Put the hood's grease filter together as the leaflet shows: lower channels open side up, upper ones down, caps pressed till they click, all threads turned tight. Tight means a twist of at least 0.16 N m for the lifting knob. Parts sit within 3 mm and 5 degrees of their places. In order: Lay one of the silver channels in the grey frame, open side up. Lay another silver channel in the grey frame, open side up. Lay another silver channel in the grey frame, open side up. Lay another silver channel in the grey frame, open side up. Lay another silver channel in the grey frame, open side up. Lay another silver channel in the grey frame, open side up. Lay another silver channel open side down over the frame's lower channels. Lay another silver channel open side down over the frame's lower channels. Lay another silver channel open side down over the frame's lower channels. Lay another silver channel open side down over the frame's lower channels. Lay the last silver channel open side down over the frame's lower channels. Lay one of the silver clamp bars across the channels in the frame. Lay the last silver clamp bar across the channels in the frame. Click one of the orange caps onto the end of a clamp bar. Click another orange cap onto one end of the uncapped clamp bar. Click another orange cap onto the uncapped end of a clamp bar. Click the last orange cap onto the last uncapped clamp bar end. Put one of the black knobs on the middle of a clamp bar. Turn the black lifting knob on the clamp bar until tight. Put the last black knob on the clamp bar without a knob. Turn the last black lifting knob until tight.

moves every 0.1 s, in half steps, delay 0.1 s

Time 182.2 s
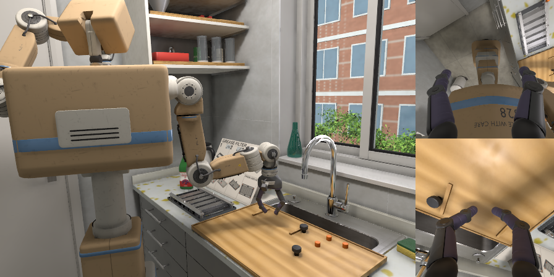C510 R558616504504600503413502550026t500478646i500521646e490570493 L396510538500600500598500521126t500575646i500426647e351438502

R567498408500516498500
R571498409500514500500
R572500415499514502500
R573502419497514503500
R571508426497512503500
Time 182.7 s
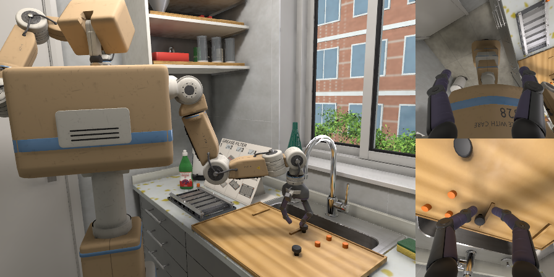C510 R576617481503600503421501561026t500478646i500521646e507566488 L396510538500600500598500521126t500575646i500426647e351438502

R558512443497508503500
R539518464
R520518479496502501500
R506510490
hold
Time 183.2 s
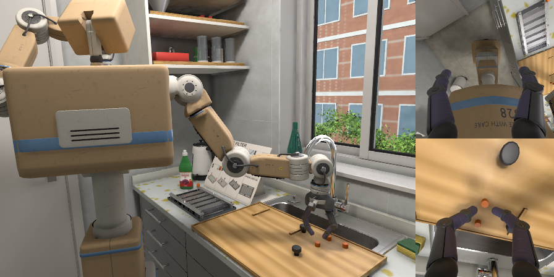C510 R589621468500600501425499566026t500478646i500521646e522558481 L396510538500600500598500521126t500575646i500426647e351438502

hold
hold
R498498499
hold
R498500500
hold
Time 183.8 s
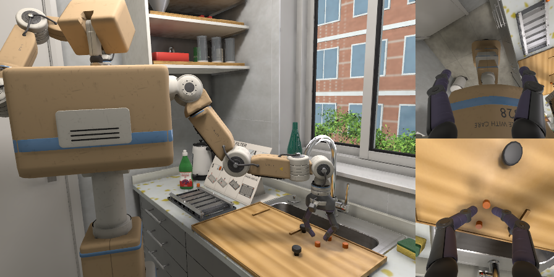C510 R589621468500600500425500566026t500478646i500521646e522558481 L396510538500600500598500521126t500575646i500426647e351438502

hold
hold
R494510499
R492524500
R492526500
R496520499
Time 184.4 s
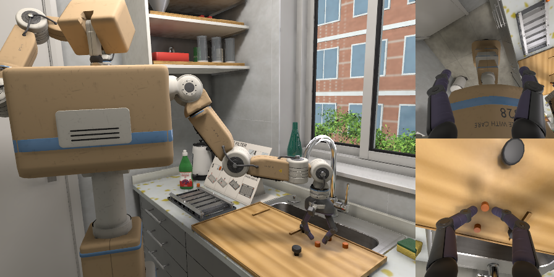C510 R588625468500600500425500566026t500478646i500521646e522559481 L396510538500600500598500521126t500575646i500426647e351438502

R498512499
R500506498
hold
R498498499
Rt500505500i500495500
hold
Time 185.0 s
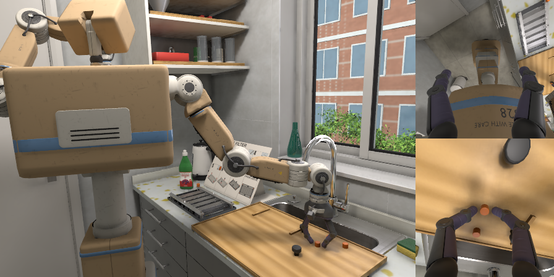C510 R588628468500600500425500566026t500478646i500521646e522559481 L396510538500600500598500521126t500575646i500426647e351438502

Rt500505500i500495500
Ri500498500
Rt500504499i500494498
Rt500510496i500486494
Rt500515494i500478490
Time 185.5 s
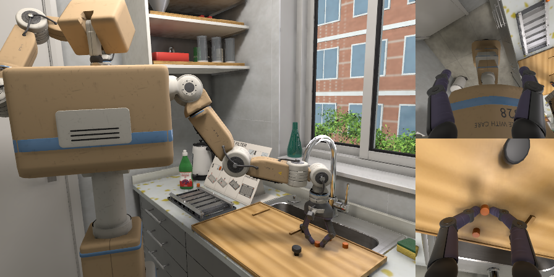C510 R588628468500600500425500566016t500484646i500516646e522559481 L396510538500600500598500521126t500575646i500426647e351438502

Rt500514494
R498494499
R498480499
R494464501
R478450513501500496500
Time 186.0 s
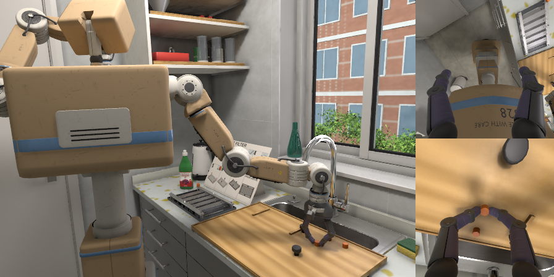C510 R588627469500600500425500566012t500485645i500514645e522559481 L396510538500600500598500521126t500575646i500426647e351438502

R458446532503502493500
R437458554501502494500
R426478571501500494500
R425492581501500496500
R428498589500500498500
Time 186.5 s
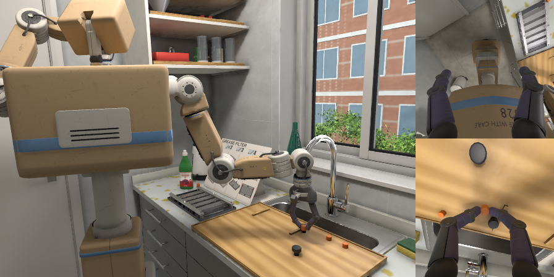C510 R577617479506600500425504566012t500485645i500514645e507567487 L396510538500600500598500521126t500575646i500426647e351438502

R433500590e437514503
R435500589500500500500
R435498589500500500500
R433498592
R432498588500500502500
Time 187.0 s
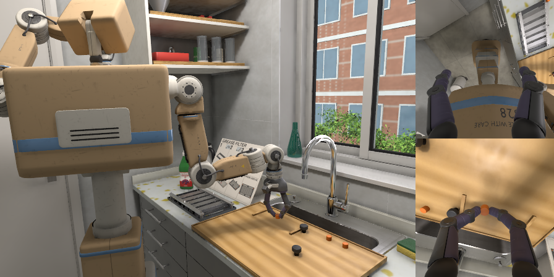C510 R560617502508600498426507566012t500485645i500514645e490570487 L396510538500600500598500521126t500575646i500426647e351438502

R432498586500500502500
R429498584
R427498583
R424498580
R420498578
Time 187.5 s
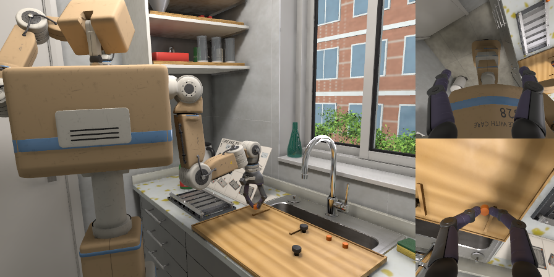C510 R543617524508600497426507566012t500485645i500514645e486571484 L396510538500600500598500521126t500575646i500426647e351438502

R420498572504500501500
R417498573
R412498570505500503500
R409498569505500503500
R409498567505500503500
